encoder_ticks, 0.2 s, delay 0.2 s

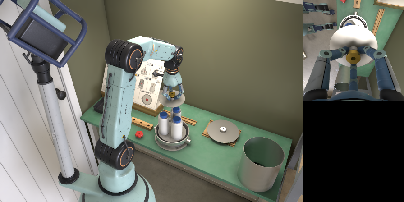R joints 14 9 106 3 59 18, 415 -104 313, 0 1 -100, 84 -55 -1, 24, tips 0 -20 146, 17 10 145, -17 10 145. Torso joints 279. Base. Camera -605 -400 1203, 70 28 -65, 33 -94 -5
2212,2145,3253,2077,2714,2248,24,0,-20,146,17,10,145,-17,10,145,279,0,0,2048

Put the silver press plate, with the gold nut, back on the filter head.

2213,2161,3265,2080,2690,2244,9,0,3,133,-9,-8,127,9,-7,126,279,0,0,2048
